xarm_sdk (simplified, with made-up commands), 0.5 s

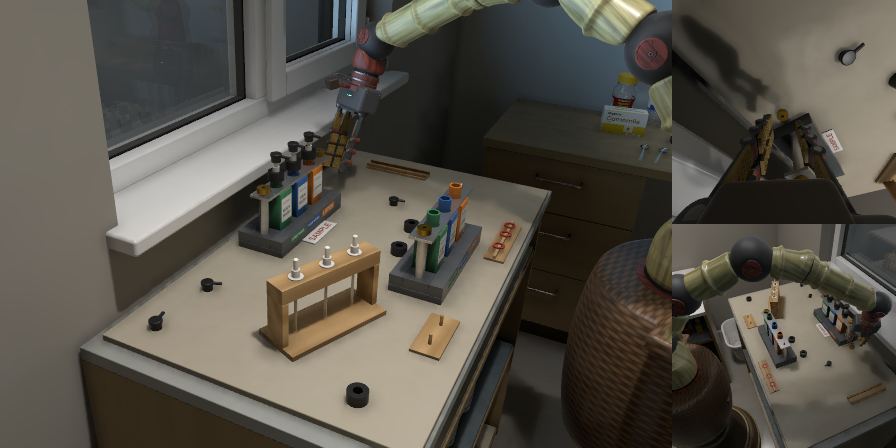R 770 158 97, 2 34 -94, -99 12 2, 36. Base. Camera -242 1075 655, 66 -59 -47, -66 -75 3
arm.set_servo_cartesian([770.1, 158.1, 96.8, 178.7, 19.8, -97.2])
arm.set_gripper_position(235)
base.move(0.0, 0.0, 0.0)

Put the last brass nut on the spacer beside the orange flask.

arm.set_servo_cartesian([771.4, 168.9, 68.6, 179.5, 20.0, -97.3])
